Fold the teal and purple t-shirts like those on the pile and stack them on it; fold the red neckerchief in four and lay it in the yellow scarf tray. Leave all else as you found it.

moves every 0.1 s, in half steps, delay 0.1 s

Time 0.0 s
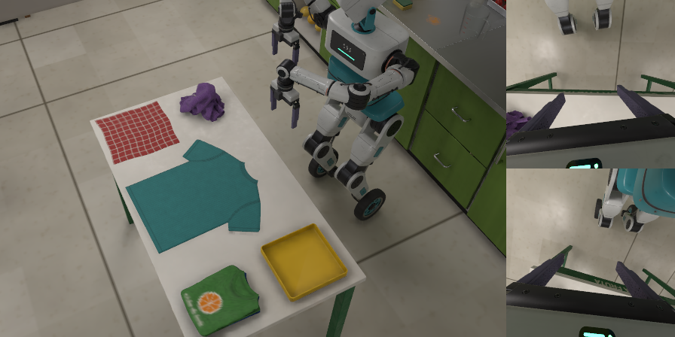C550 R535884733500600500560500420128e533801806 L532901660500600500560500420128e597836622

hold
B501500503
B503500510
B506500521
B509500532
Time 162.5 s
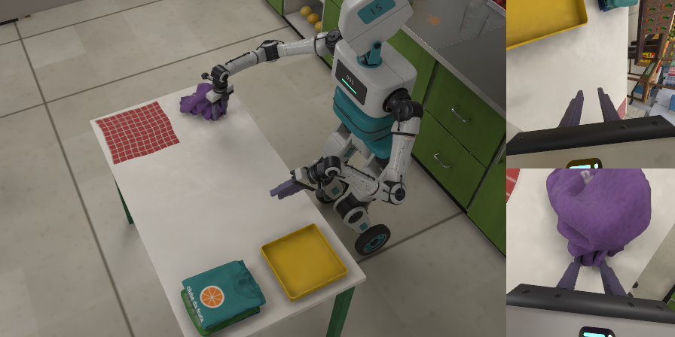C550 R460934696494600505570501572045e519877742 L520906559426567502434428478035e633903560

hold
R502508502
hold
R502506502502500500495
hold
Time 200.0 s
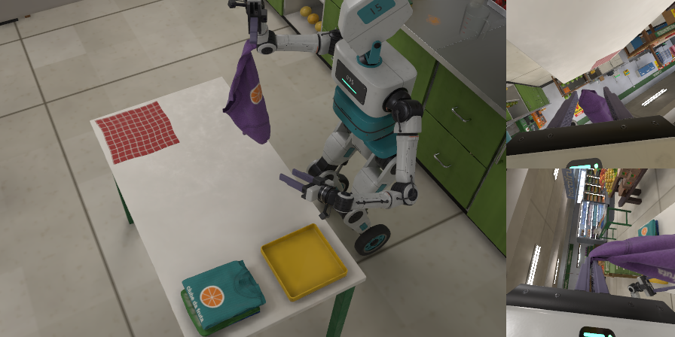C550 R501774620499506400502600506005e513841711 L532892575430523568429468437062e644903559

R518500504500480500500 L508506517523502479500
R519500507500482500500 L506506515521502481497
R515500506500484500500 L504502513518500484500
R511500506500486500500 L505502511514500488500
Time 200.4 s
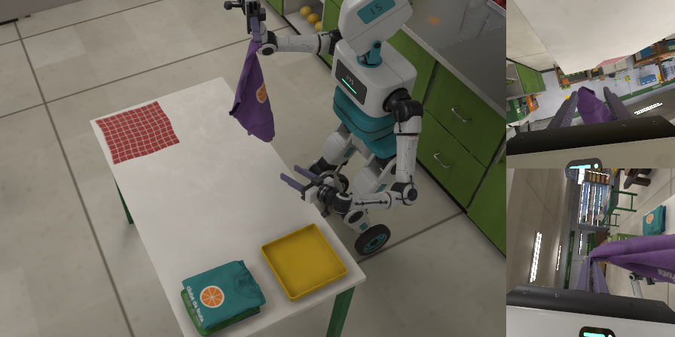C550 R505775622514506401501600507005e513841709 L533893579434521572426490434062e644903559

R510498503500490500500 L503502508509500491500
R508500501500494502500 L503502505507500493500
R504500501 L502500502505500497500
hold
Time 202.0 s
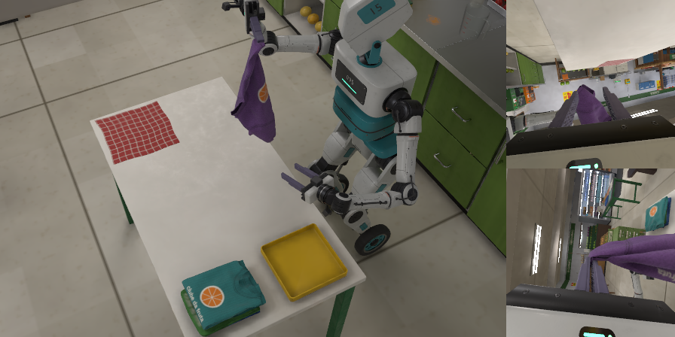C550 R507775622521506402501600507005e514840708 L534893580435520573425500433059e644903559

hold
hold
hold
hold
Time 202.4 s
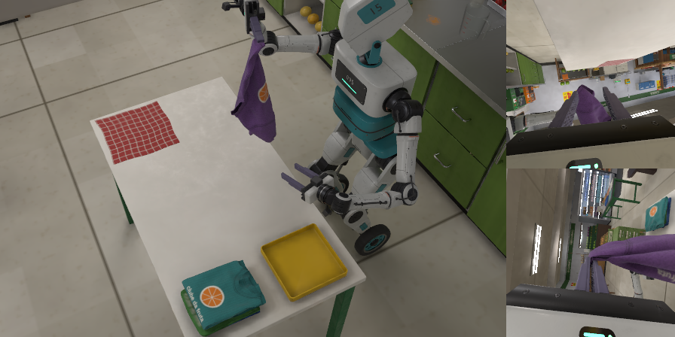C550 R507775622521506402501600507005e514840708 L534893580435520573425500433059e644903559

hold
hold
hold
hold
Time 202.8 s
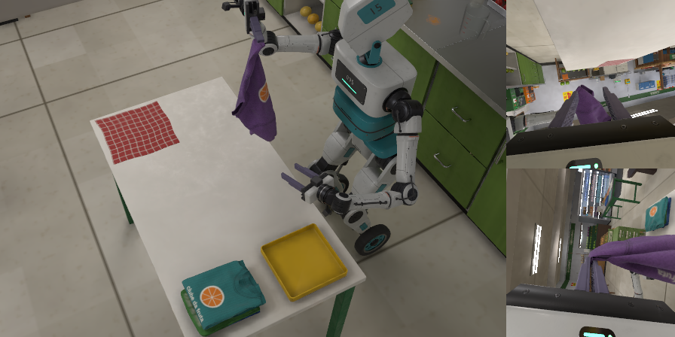C550 R507775622521506402501600507005e514840708 L534893580435520573425500433059e644903559

hold
hold
hold
hold
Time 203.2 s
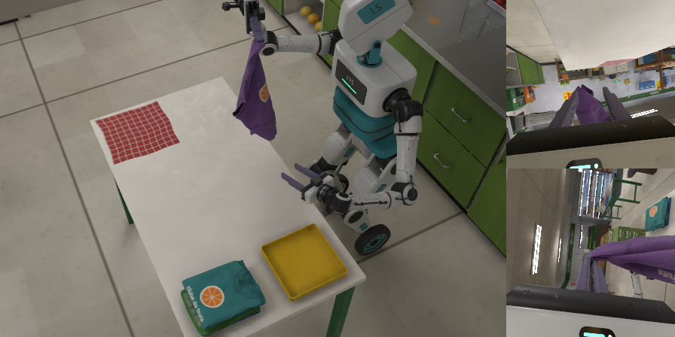C550 R507775622521506402501600507005e514840708 L534893580435520573425500433059e644903559

hold
hold
hold
hold
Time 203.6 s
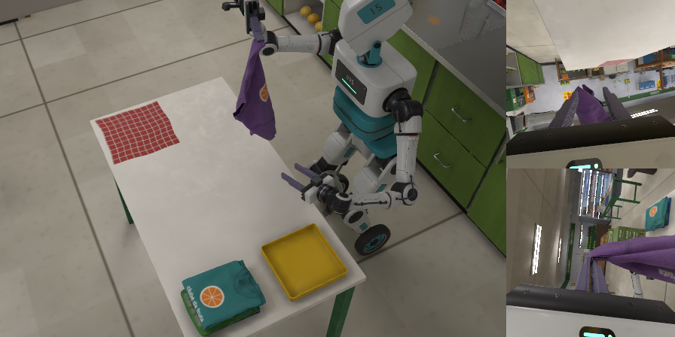C550 R507775622521506402501600507005e514840708 L534893580435520573425500433059e644903559

hold
hold
L496498516500502500500
L489494533502504500503
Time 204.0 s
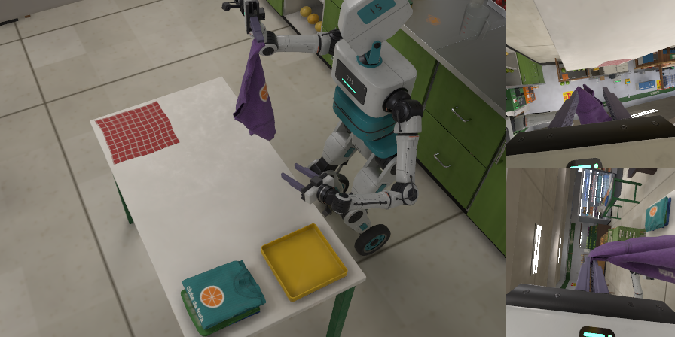C550 R507775622521506402501600507005e514840708 L534893580435520573425500434059e644903559

L483492548502506502500
L478490557502508502500
L477490561504508503500
L477488561504508503500
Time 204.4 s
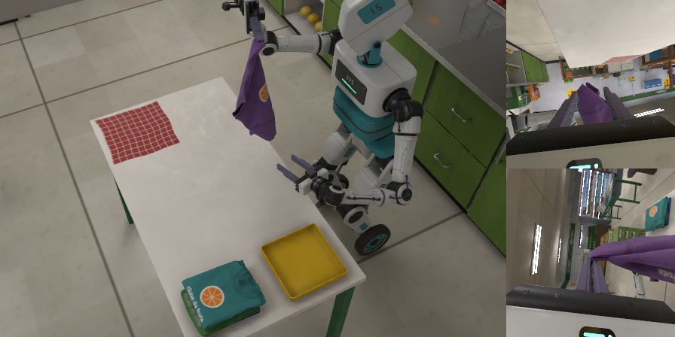C550 R507775622521506402501600507005e514840708 L530891592439518577422500438062e640905561

L479490564502510502500
L479488562502508502500
L483490550504506503500
L487494537502506500500
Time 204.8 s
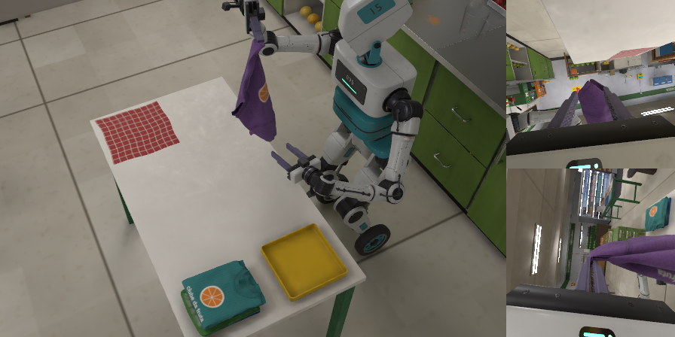C550 R507775622521506402501600507005e514840708 L525889605443515581418500443062e633907564

L493498519
L499500504500500500500
hold
hold
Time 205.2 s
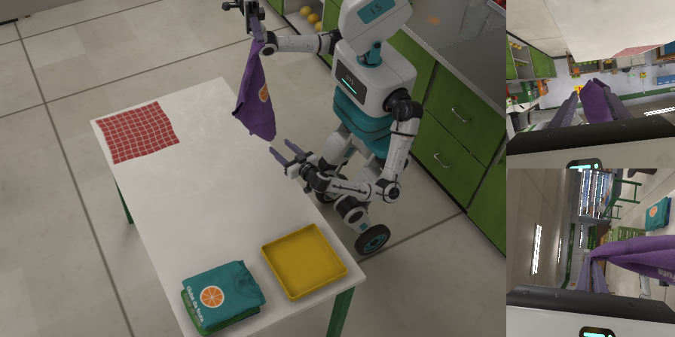C550 R507775622521506402501600507005e514840708 L524889609445515582417500444062e630907566

hold
L500500500
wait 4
L493502509502502502506
L483506520504506503514
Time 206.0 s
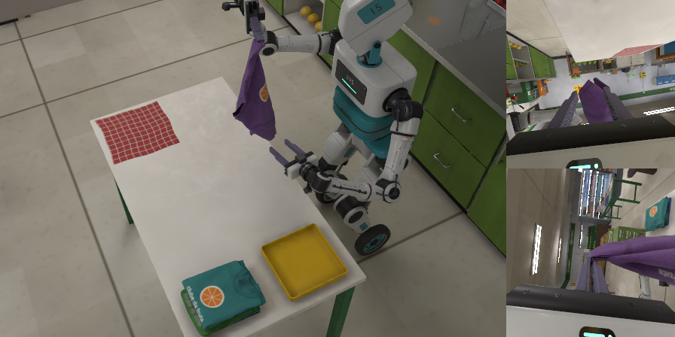C550 R507775622521506402501600507005e514840708 L524889609445515582417500444062e630907566

L476508529504508503500
L473508535504508503517
L474508539504506503500e472502514
L476506541
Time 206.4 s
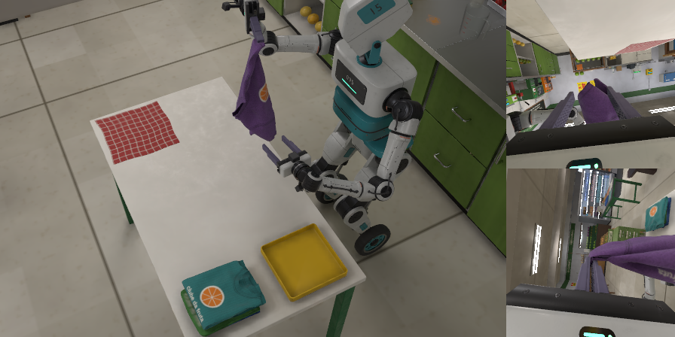C550 R507775622521506402501600507005e514840708 L519890616450511586414500449079e623908569

L476504541502502500500
L476502541
L481502536
L486500526
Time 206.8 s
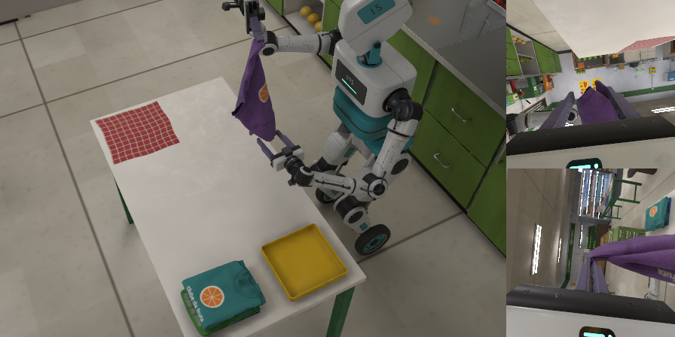C550 R507775622521506402501600507005e514840708 L514891625451510587413500451079e618909573

L492500513
hold
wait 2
L502500500500500500480
L502500500498498500460
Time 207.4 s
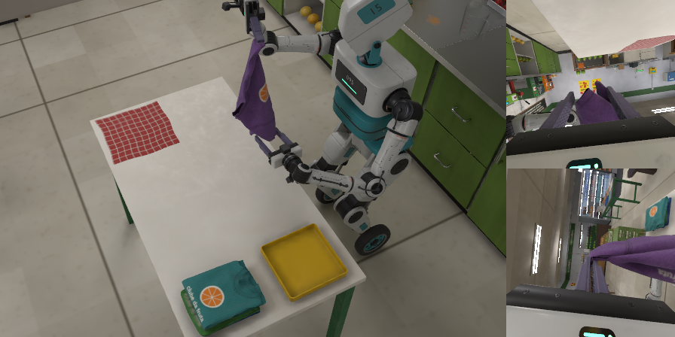C550 R507775622521506402501600507005e514840708 L512891627451510587413500451079e616909574

hold
L500500500500500500500
hold
L500500500
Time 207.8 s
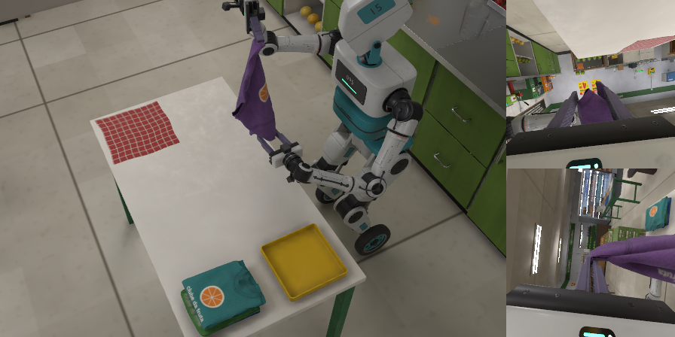C550 R507775622521506402501600507005e514840708 L512891627450510586413500450052e617909574

hold
L500500500500500500490
L500500500500500500490
L500500500500500500490
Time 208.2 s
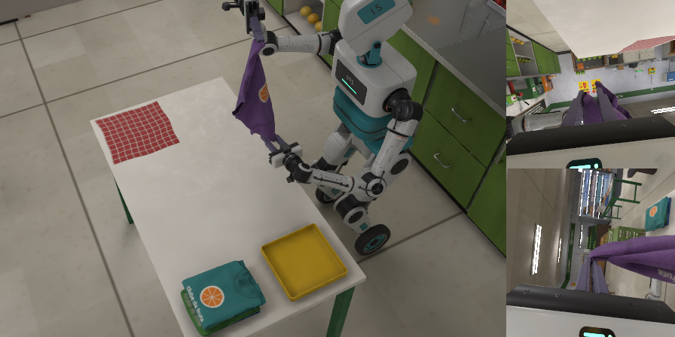C550 R507775622521506402501600507005e514840708 L512891627450510586413500450029e617909574

hold
hold
hold
hold
hold
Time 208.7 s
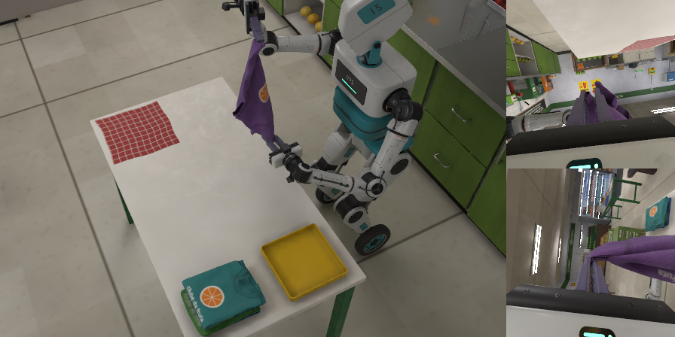C550 R507775622521506402501600507005e514840708 L512891627450510586413500450019e617909574

L500500500500500500490
L500500500500500500490
L500500500500500500495
L500500500500500500495
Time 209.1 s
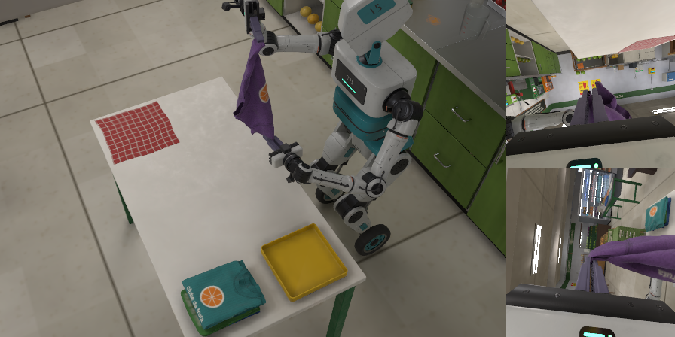C550 R507775622521506402501600507005e514840708 L512891627450510586413500450009e617909574

L500500500500500500495
hold
hold
hold
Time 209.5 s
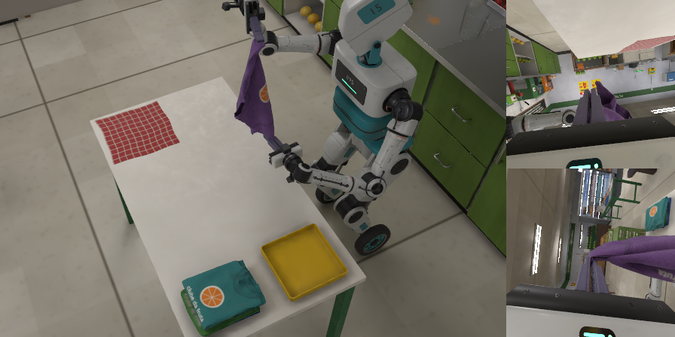C550 R507775622521506402501600507005e514840708 L512891627450510586413500450004e617909574

hold
L500500500500500500490
hold
hold
hold
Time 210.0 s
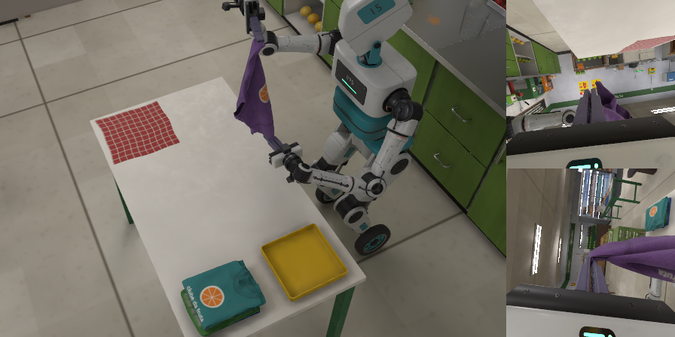C550 R507775622521506402501600507005e514840708 L512891627450510586413500450003e617909574

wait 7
R498500502 L503498494498498500500
R497500506500502500500 L506498487496498499500
R495500509502504500500 L509496479494496497500
R492502511502504500500 L510494475494494497500
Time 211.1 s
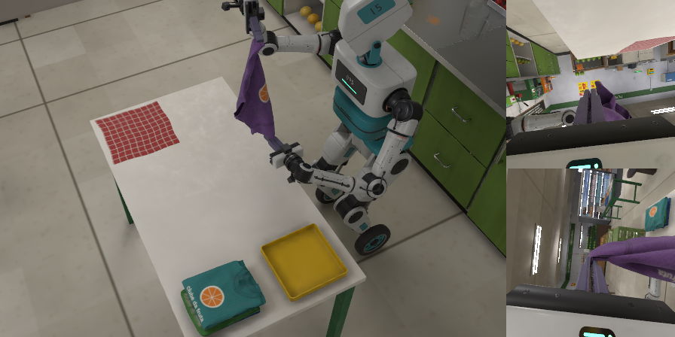C550 R506775623520506402501600507005e514840708 L513891626449512585414499449003e618909573

R492502513500506500500 L511492467492494497500
R490504515500506500500 L513490463490494497500
R488506516502506502500 L516486456488492496500
R485506518502508500500 L517484452488490496500
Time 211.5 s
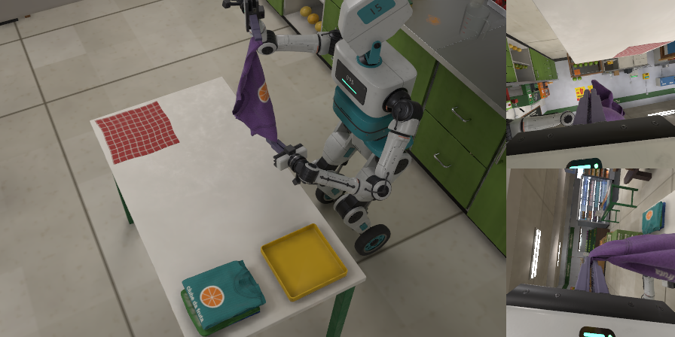C550 R505775626516507402501600507005e513841711 L515890619446518582416498445003e621906568

R483506520502510500500 L517480448486490496500
R481508522502510500500 L518476446484488496500
R481510524502510500500 L516472446484488496500
R481510524502510500500 L515472448484488496500
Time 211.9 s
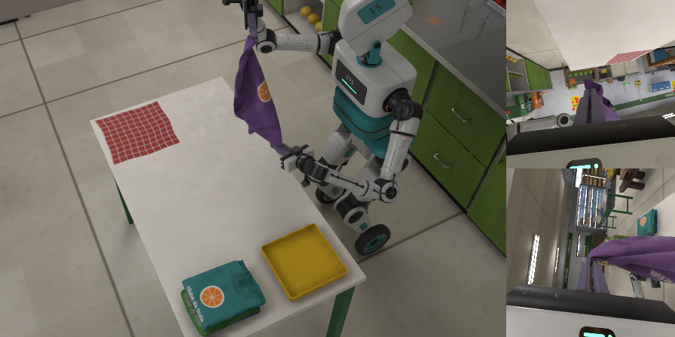C550 R501777630509509401502600509005e513842715 L519885608440528575421494439003e626901561

R481510524502510502500 L515470448484488496500
R480510525502510500500 L513468447484488496500
R478510525502510500500 L513464449480490501500
R476510525504510501500 L511460449475492509500
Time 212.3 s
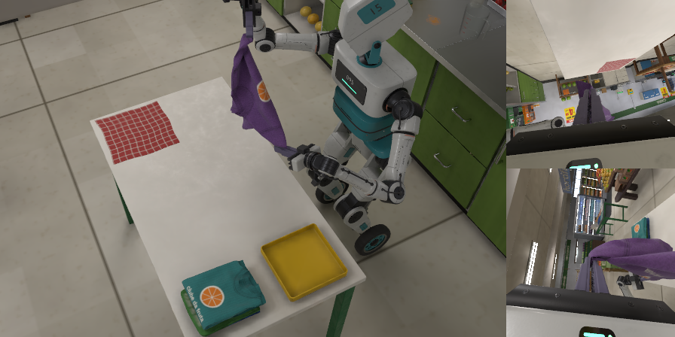C550 R497779635501510401503599510005e512844720 L522878596435538565427489433003e629894554

R476512525504510501500 L509454449472494512500
R474514527504510499500 L510448447470496514500
R472516526502510498500 L510444447468496514500
R472516526502512500500 L507440449470496514500
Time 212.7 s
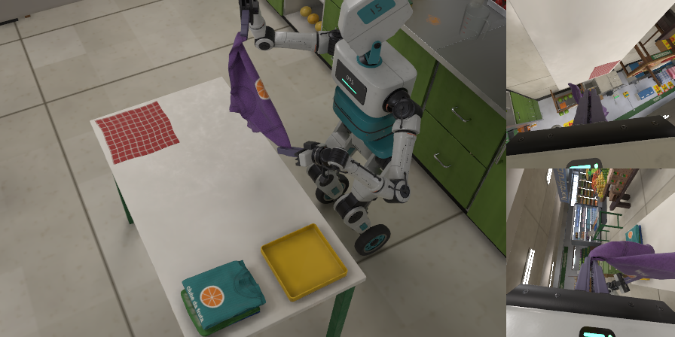C550 R491782641493513401504599512005e512845724 L525868584428545553432469434003e631886548

R472518526504512501500 L505436450469496516500
R472518526504510499500 L505436452469496516500
R473518522504510499500 L502434456469494516500
R473518520504512499500 L500436460469494516500
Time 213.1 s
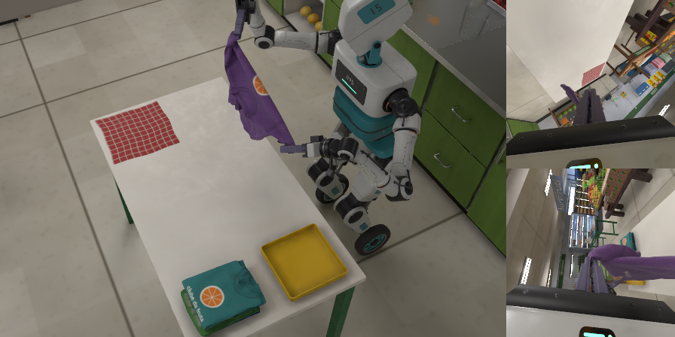C550 R485786647485515402506599514005e512847729 L526855573422548540438447442003e631877544

R475520519504512499500 L499438464470496514500
R477520517504512499500 L496438469472496514500
R479520517504512499500 L496438473476494513500
R480520515506512497500 L495440475478494513500
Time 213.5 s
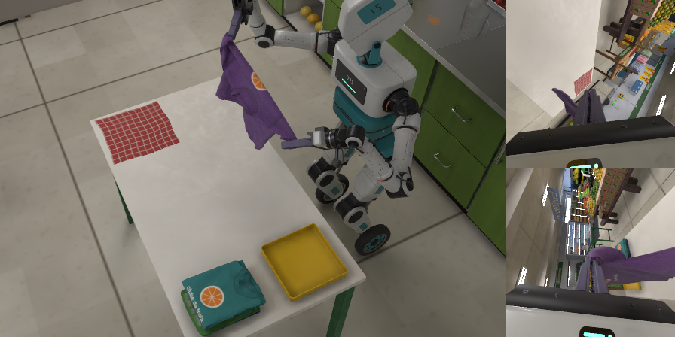C550 R480790651477518404509598516005e512849733 L526841565415546526447429454003e629869542

R480522515506512497500 L495440477478494513500
R480522513505512497500 L495440477480494513500
R482524514505512497500 L497438477480494515500
R482524514506512497500 L497440479480494515500
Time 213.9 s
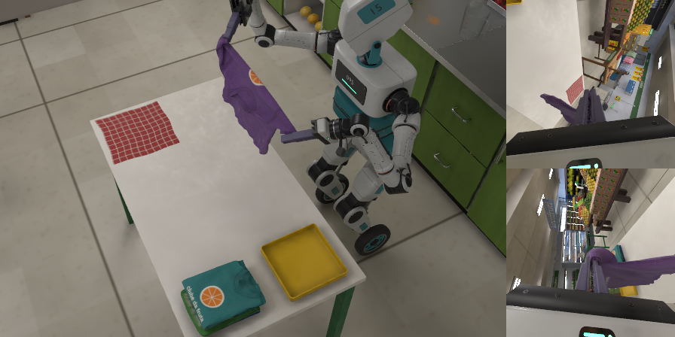C550 R475795654469522408513597519005e513851736 L525827560410542515456418464003e626862542

R484522512506512497500 L495442481480494513500
R484520512506512497500 L494446483482494512500
R486520510504510499500 L496454487484494510500
R489518509504508499500 L495458489484496510500
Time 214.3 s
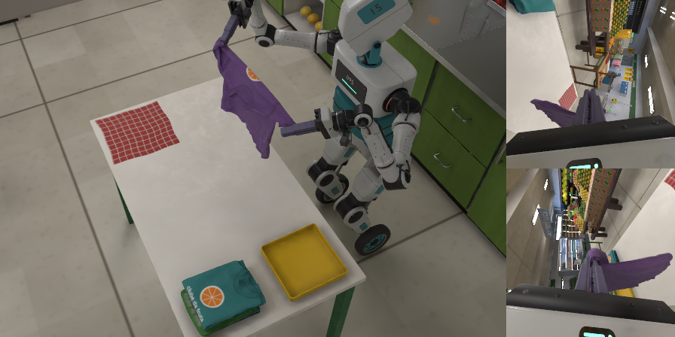C550 R472800657462527412518596521005e513852739 L523815556406534506465409475003e623856542

R491514507504508499500 L497464492487496508500
R491512507504508499500 L497472492491498507500
R493510505504506499500 L499478494493498505500
R495508505 L499482496495498503500
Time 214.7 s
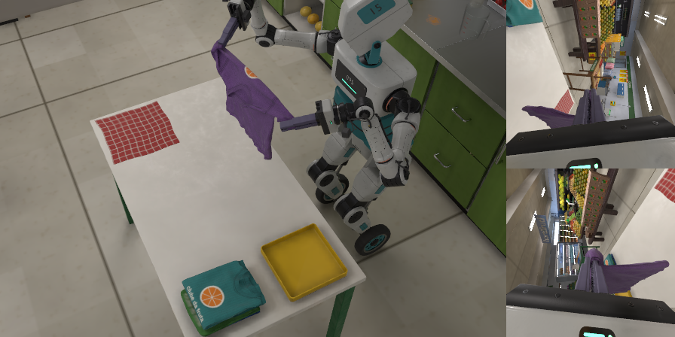C550 R470803657458529414520595522005e514853740 L522807555404529500471406484003e621853542

R495504505
L503498496498500502500
R497500504 L503500496
hold
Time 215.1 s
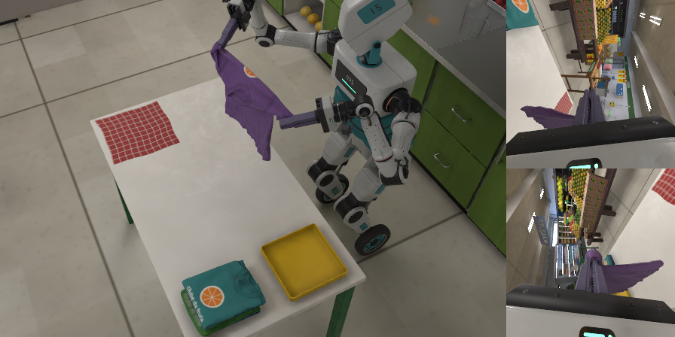C550 R469804658457530415521595523005e514854740 L522805555404528498473405486003e621852542

hold
hold
hold
hold
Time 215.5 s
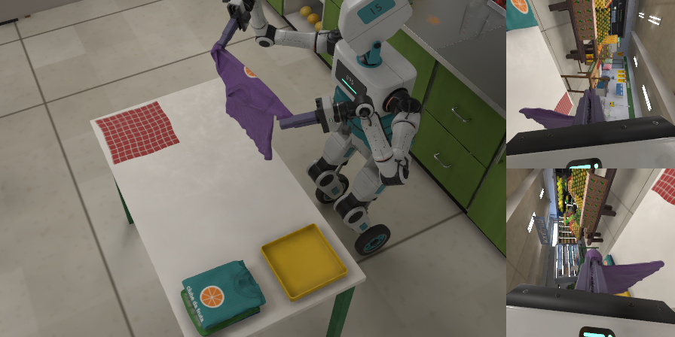C550 R470804658457530415521595523005e514854740 L522805555404528498473405487003e621852542

hold
hold
hold
hold
hold
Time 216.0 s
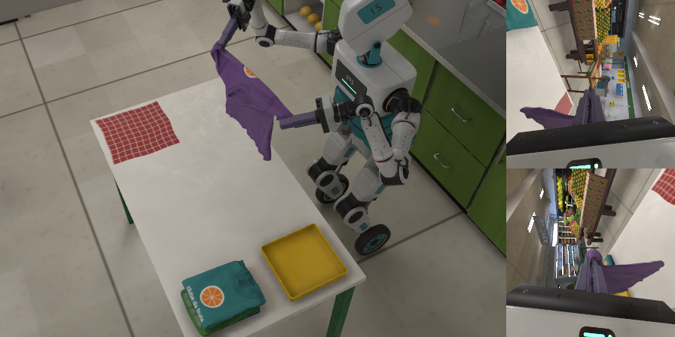C550 R470804658457530415521595523005e514854740 L522805555404528498473405486003e621852542

R490508499498508500500 L495508493500498500500
R485518492496512499500 L488518488500496502500
R480526485496514499500 L480526485500496502500
R478528485494516499500 L478528483498496502500
